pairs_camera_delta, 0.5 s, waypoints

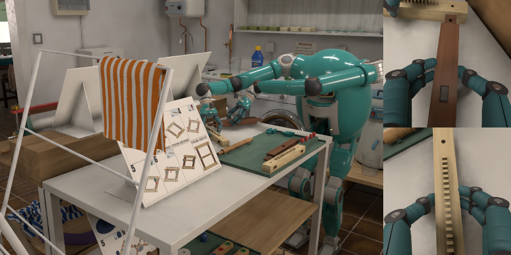R 105 29 1836, 21 93 -31, -94 10 -33, 29, tips 0 -23 145, 12 23 146, -12 24 146. L 202 -35 2003, -63 77 -7, -41 -26 87, 27, tips 0 21 145, 12 -23 146, -12 -24 146. Base. Camera 577, 0 -96 -29

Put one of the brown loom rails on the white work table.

R: position x=+0 y=+0 z=+0 rotation rx=+0.0 ry=+0.0 rz=+0.0 grip=-15 thumb thumb_x=+0 thumb_y=+30 thumb_z=-15 index index_x=+0 index_y=-25 index_z=-10 middle middle_x=+0 middle_y=-24 middle_z=-10 | L: position x=-12 y=+12 z=+0 rotation rx=+0.5 ry=+0.0 rz=+0.0 grip=-15 thumb thumb_x=+0 thumb_y=-30 thumb_z=-15 index index_x=+0 index_y=+27 index_z=-11 middle middle_x=+0 middle_y=+26 middle_z=-10 | base forward=+0 left=+0 turn_left=+0.0
